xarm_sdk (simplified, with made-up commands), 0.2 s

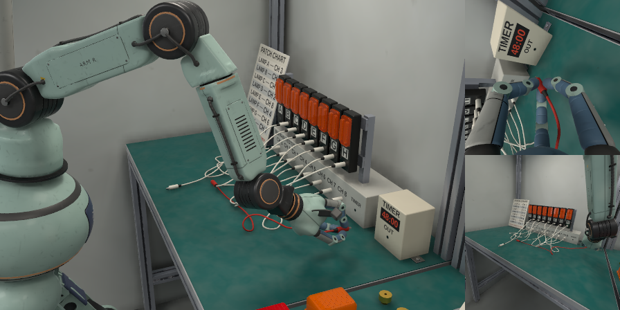R 584 -296 68, 82 5 -58, -58 1 -82, 7, tips 0 -15 144, 9 4 146, -10 4 145. Base. Camera 23 -1136 681, 32 86 -40, 94 -35 -2
arm.set_servo_cartesian([583.7, -296.1, 68.4, -125.2, 2.3, -88.1])
arm.set_gripper_position(42)
arm.move_thumb(0.0, -14.5, 144.3)
arm.move_index(9.0, 3.5, 145.7)
arm.move_middle(-9.8, 3.6, 145.4)
base.move(0.0, 0.0, 0.0)

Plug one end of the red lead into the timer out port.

arm.set_servo_cartesian([627.2, -313.8, 46.5, -119.2, 0.5, -90.5])
arm.set_gripper_position(114)
arm.move_thumb(0.0, 5.4, 132.4)
arm.move_index(-20.9, -12.3, 120.8)
arm.move_middle(20.1, -11.3, 121.5)
